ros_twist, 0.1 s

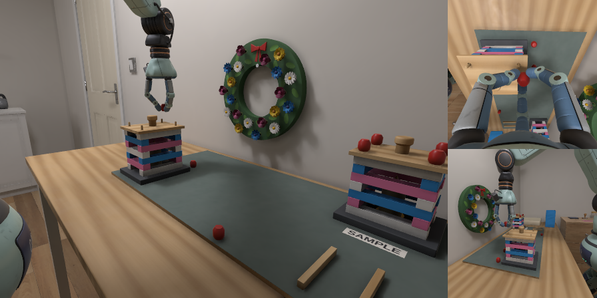R 469 200 209, 2 0 -100, 88 -48 1, 14, tips 0 -13 146, 14 8 146, -15 8 146. Base. Camera 53 -525 283, 67 70 -25, 73 -69 1

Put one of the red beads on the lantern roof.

twist: {linear: {x: -0.017, y: 0.007, z: 0.004}, angular: {x: 0.00, y: 0.00, z: 0.00}}
gripper: {position: 0.000}
thumb: {thumb_x: 0.000, thumb_y: 0.000, thumb_z: 0.000}
index: {index_x: -0.002, index_y: 0.016, index_z: -0.004}
middle: {middle_x: 0.000, middle_y: 0.014, middle_z: -0.003}
cmd_vel: {linear: {x: 0.000, y: 0.000}, angular: {z: 0.00}}
